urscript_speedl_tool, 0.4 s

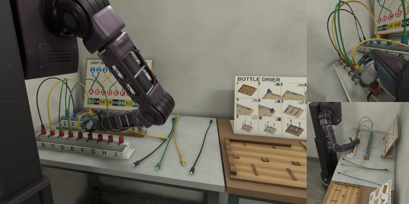R -330 348 793, -86 45 -25, -30 -5 95, 1, tips 16 29 90, 16 48 92, 6 38 53, -8 37 47, -19 35 43. Base. Camera 420, 0 27 96, 100 1 0

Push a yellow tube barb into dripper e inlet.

speedl(in_tool([-0.013, -0.001, 0.008, 0.00, 0.00, 0.00]), a=5)
rq_move(255)
set_thumb([0.002, 0.001, -0.003])
set_index([0.000, 0.000, 0.000])
set_middle([0.000, 0.000, 0.000])
set_ring([0.000, 0.000, 0.000])
set_little([0.000, 0.000, 0.000])
set_base([0.000, 0.000, 0.000])
